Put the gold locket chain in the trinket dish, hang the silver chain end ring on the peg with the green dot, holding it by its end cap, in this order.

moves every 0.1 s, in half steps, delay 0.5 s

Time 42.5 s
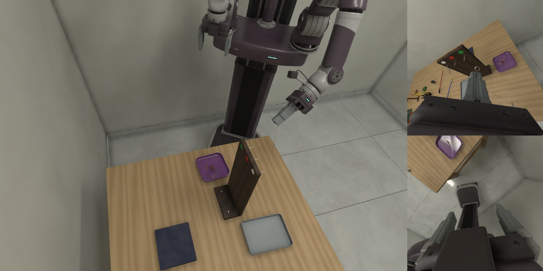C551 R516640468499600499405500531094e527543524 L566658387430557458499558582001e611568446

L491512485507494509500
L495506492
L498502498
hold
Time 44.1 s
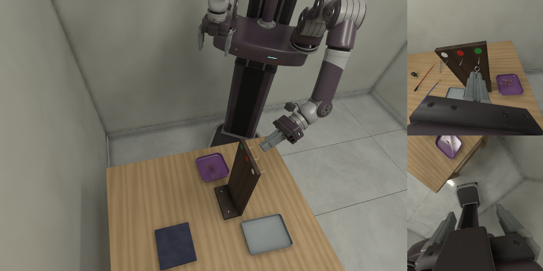C551 R516640468500600499405500531094e527543524 L557668372423547458474538589001e608583434

hold
hold
hold
hold
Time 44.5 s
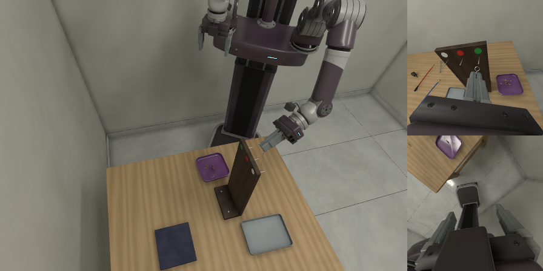C551 R516640468500600499405500531094e527543524 L557668372423547458474538589001e608583434

hold
hold
hold
hold
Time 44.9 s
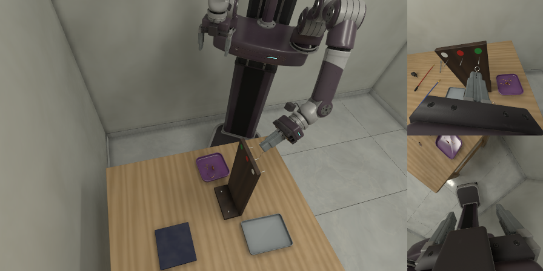C551 R516640468500600499405500531094e527543524 L557668372423547458474538589001e608583434

hold
hold
hold
hold
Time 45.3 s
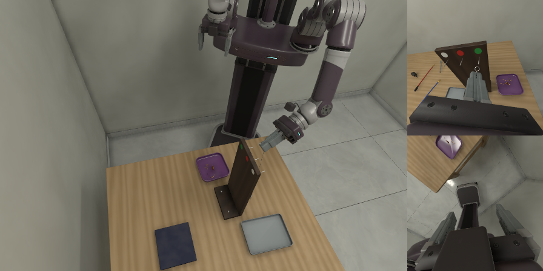C551 R516640468500600499405500531094e527543524 L557668372423547458474538589001e608583434

hold
hold
hold
hold
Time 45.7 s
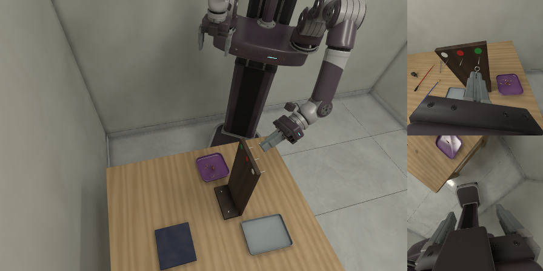C551 R516640468500600499405500531094e527543524 L557668372423547458474538589001e608583434

hold
hold
hold
hold
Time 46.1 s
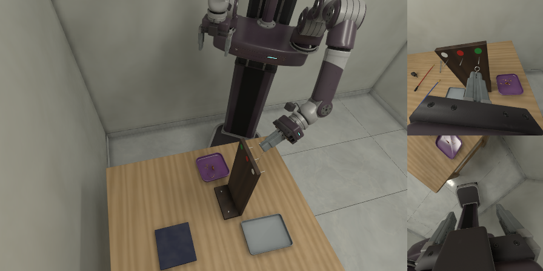C551 R516640468500600499405500531094e527543524 L557668372423547458474538589001e608583434

hold
hold
hold
hold
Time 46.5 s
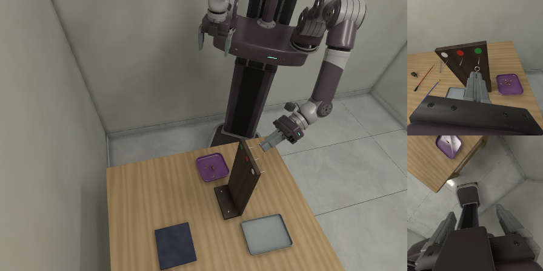C551 R516640468500600499405500531094e527543524 L557668372423547458474538589001e608583434

hold
hold
hold
hold
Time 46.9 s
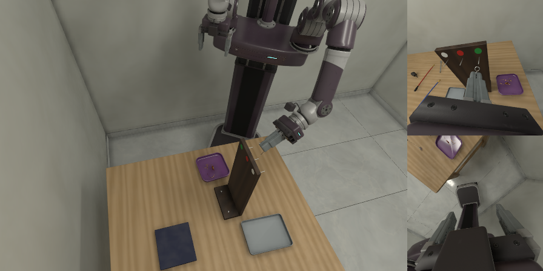C551 R516640468500600499405500531094e527543524 L557668372423547458474538589001e608583434

L496500500
L492504499
L486506497
L482508498500500502500
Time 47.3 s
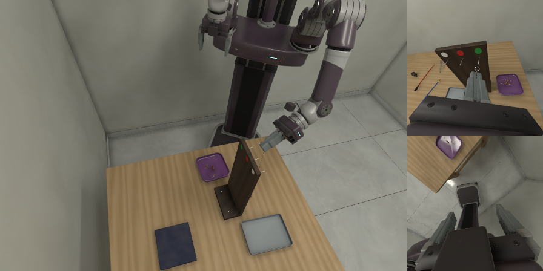C551 R516640468500600499405500531094e527543524 L557668372423547458474538589001e608583434

L482506498
L484504497
L484502497
L486502497
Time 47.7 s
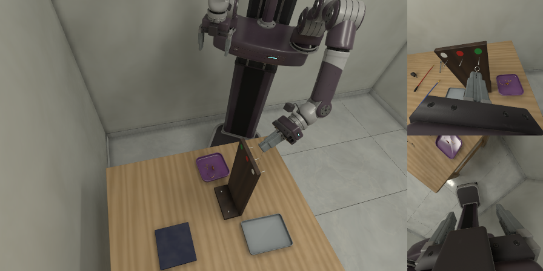C551 R516640468500600499405500531094e527543524 L555669372423547458474537589001e607585434

L486502497
L488502499
L490500499
L494500500
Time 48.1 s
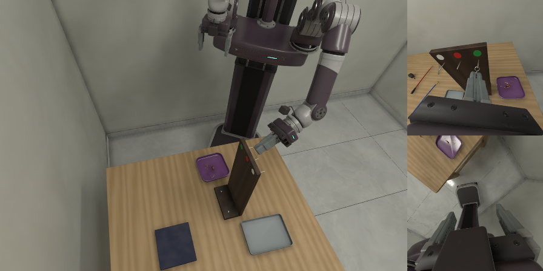C551 R516640468500600499405500531094e527543524 L551671370422547458474537589001e605587433

hold
hold
hold
hold
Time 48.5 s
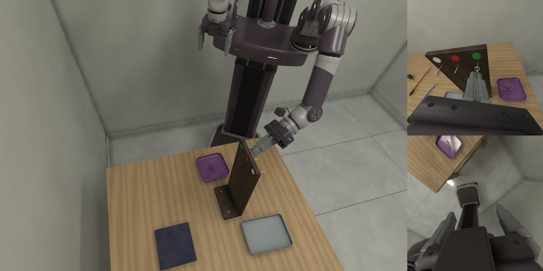C551 R516640468500600499405500531094e527543524 L548672370422547458474537589001e603588433

hold
hold
hold
hold
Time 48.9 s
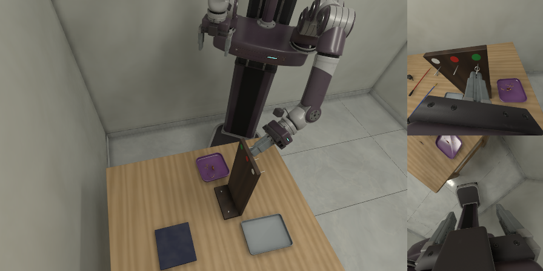C551 R516640468500600499405500531094e527543524 L548672370422547458474537589001e603588433

hold
hold
hold
hold
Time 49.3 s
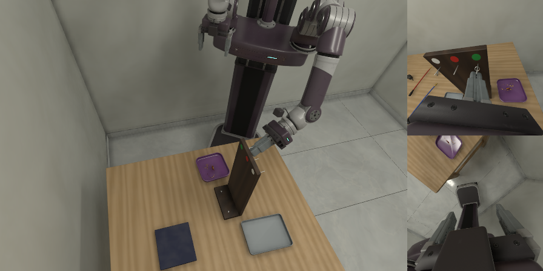C551 R516640468500600499405500531094e527543524 L548672370422547458474537589001e603588433

hold
hold
hold
hold
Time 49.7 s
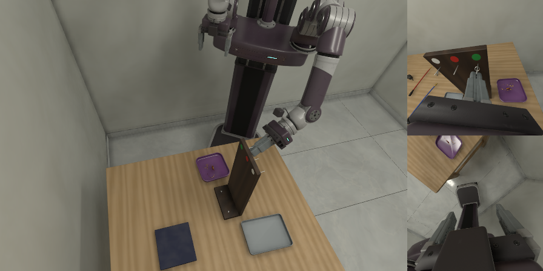C551 R516640468500600499405500531094e527543524 L548672370422547458474537589001e603588433

hold
hold
hold
hold
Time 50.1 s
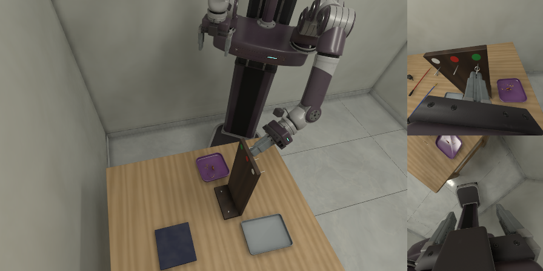C551 R516640468500600499405500531094e527543524 L548672370422547458474537589001e603588433

hold
hold
hold
hold
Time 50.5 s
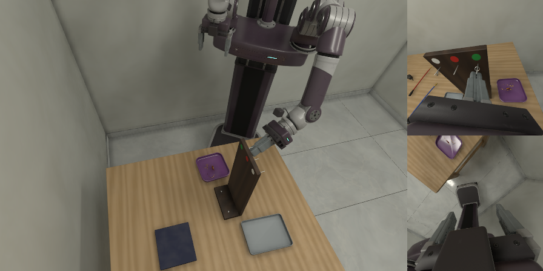C551 R516640468500600499405500531094e527543524 L548672370422547458474537589001e603588433

hold
hold
hold
hold
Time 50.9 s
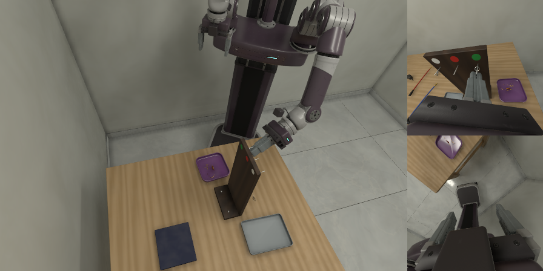C551 R516640468500600499405500531094e527543524 L548672370422547458474537589001e603588433

hold
hold
hold
hold
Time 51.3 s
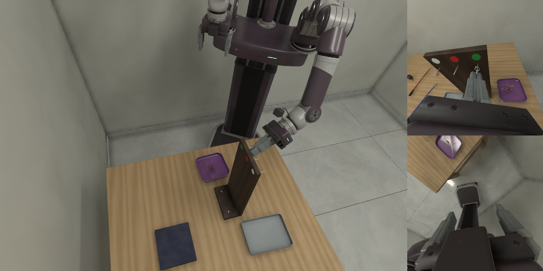C551 R516640468500600499405500531094e527543524 L548672370422547458474537589001e603588433

hold
hold
hold
hold
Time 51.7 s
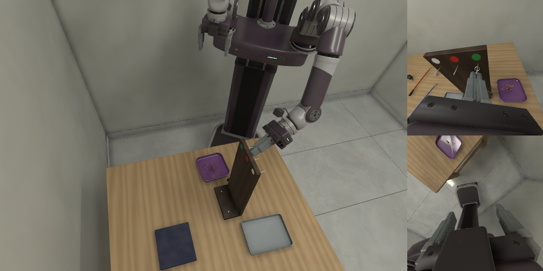C551 R516640468500600499405500531094e527543524 L548672370422547458474537589001e603588433

hold
hold
hold
hold
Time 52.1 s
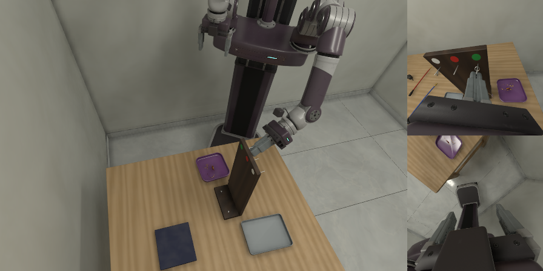C551 R516640468500600499405500531094e527543524 L548672370422547458474537589001e603588433

hold
hold
L500498502500500500518
hold
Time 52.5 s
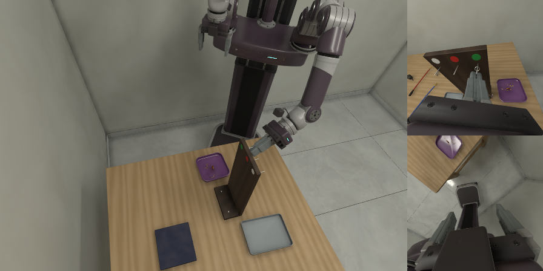C551 R516640468500600499405500531094e527543524 L548672370422547458474537589001e603588433

hold
hold
hold
hold
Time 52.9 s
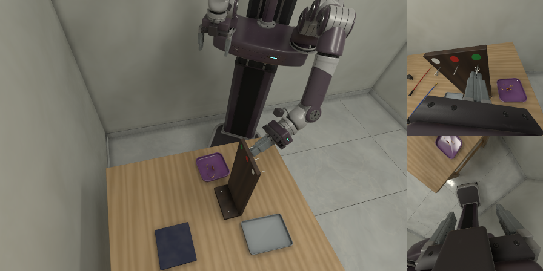C551 R516640468500600499405500531094e527543524 L548672370422547458474537589006e603588433

hold
hold
L504498504
L510498505
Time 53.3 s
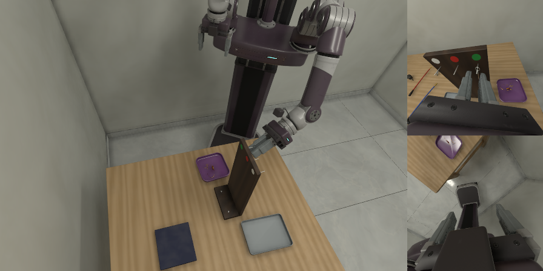C551 R516640468500600499405500531094e527543524 L548672370422547458474537589019e603588433

L521498508
L529496510
L539488513
L548478516
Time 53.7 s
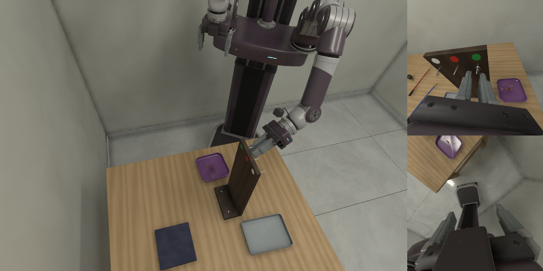C551 R516640468500600499405500531094e527543524 L548672370422547458474537589019e603588433

L548470518
L545468514
L535474511
L521482508
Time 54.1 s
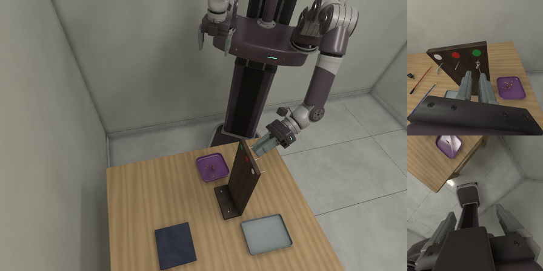C551 R516640468500600499405500531094e527543524 L553672371422547458474537589019e607586433

hold
hold
hold
hold
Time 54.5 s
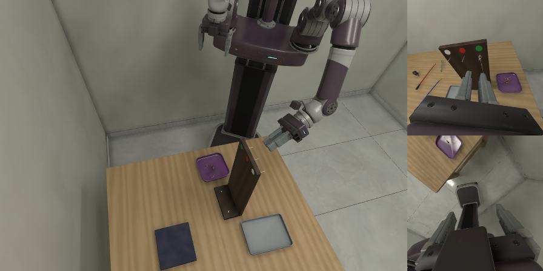C551 R516640468500600499405500531094e527543524 L563666374422547457474537589019e613580436

hold
hold
hold
hold
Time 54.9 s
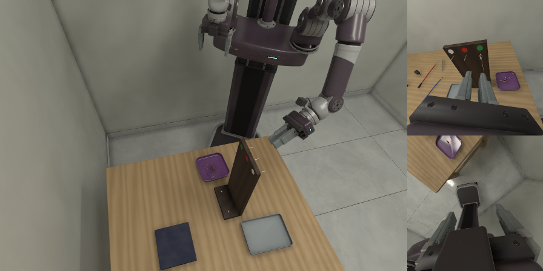C551 R516640468500600499405500531094e527543524 L565665374422547458474537589019e613579436

hold
hold
hold
hold
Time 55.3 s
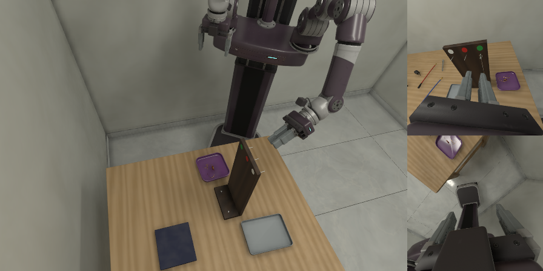C551 R516640468500600499405500531094e527543524 L565665375422547458474537589019e613579436

hold
hold
hold
hold
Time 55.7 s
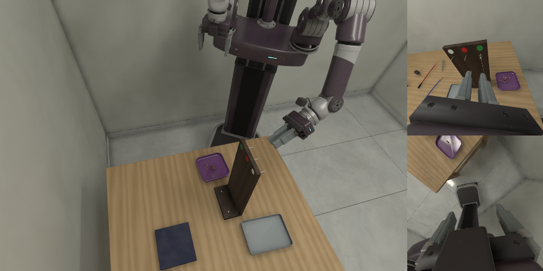C551 R516640468500600499405500531094e527543524 L565665375422547458474537589019e613579436

hold
hold
hold
hold
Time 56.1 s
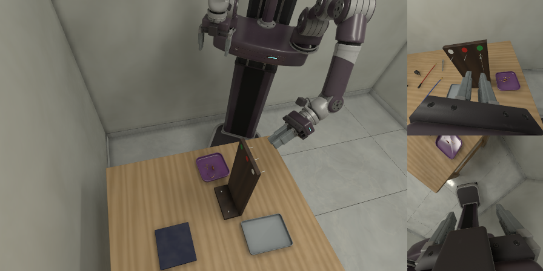C551 R516640468500600499405500531094e527543524 L565665375422547458474537589019e613579436

hold
hold
hold
hold
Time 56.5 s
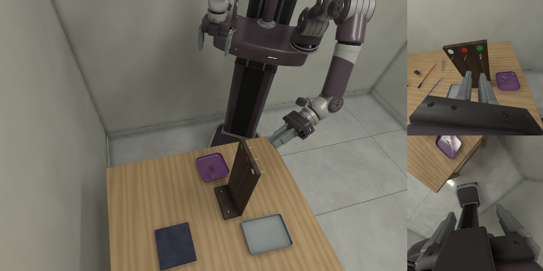C551 R516640468500600499405500531094e527543524 L565665375422547458474537589019e613579436

done
